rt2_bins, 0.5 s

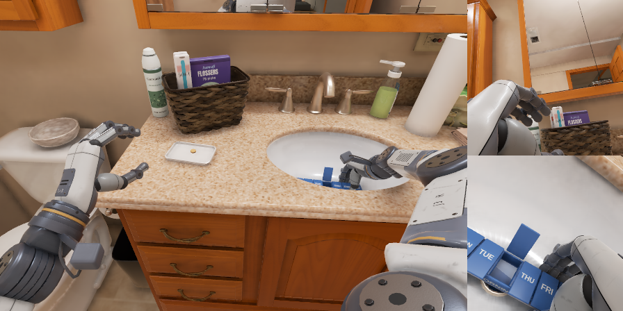R 296 -700 740, 11 9 -99, 65 -76 0, 47, tips 14 13 124, 21 75 125, 4 74 125, -13 74 122, -27 90 109. L 488 -163 1036, 32 -90 -29, -46 12 -88, 47, tips 15 -16 124, 21 -78 125, 4 -78 125, -12 -78 122, -27 -80 109. Head -41 37. Camera 105 -57 1297, 60 -53 -60, -66 -75 0

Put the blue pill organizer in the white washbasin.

0 128 128 129 128 128 128 75 128 127 128 128 133 128 128 133 128 128 135 127 128 126 129 128 128 128 128 128 128 132 128 128 128 128 128 128 128 128 128 128 128 128 128 128 128 128 128
